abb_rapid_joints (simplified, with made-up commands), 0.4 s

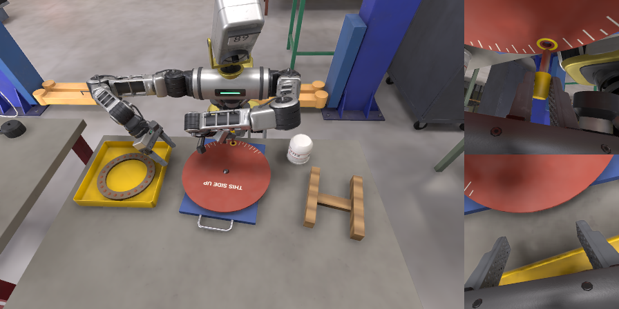R joints 99 85 -86 129 -62 74 -39, 323 -223 102, 7 52 -85, 99 -13 0, 80. L joints 107 -5 -100 97 141 -106 52, 211 4 97, -48 52 -71, -73 -68 0, 18. Torso joints 298. Base. Camera 881 71 762, -65 -6 -76, -6 100 -4
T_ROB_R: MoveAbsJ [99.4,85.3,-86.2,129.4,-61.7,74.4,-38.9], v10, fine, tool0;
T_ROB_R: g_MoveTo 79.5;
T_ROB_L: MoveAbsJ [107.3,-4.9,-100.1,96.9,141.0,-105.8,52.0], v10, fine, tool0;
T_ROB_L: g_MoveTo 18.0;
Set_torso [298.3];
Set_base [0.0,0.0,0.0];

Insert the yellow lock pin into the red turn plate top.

T_ROB_L: MoveAbsJ [106.5,-5.0,-100.8,96.9,140.2,-105.2,51.9], v20, fine, tool0;
T_ROB_L: g_MoveTo 0.0;
Set_base [-0.1,0.0,0.0];
